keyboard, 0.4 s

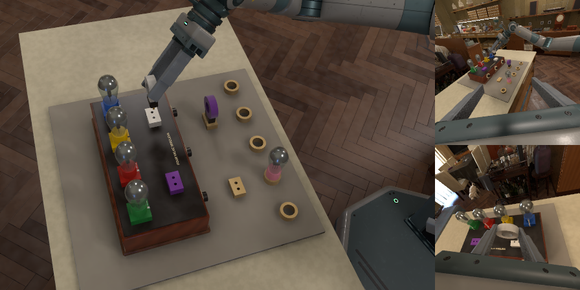R -81 757 664, -56 64 -52, -29 44 85, 55. L 436 646 365, -68 42 60, 66 0 75, 128. Camera 949, 6 82 57, 100 -8 0

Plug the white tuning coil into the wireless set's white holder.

R> a1 f27 w1 x10
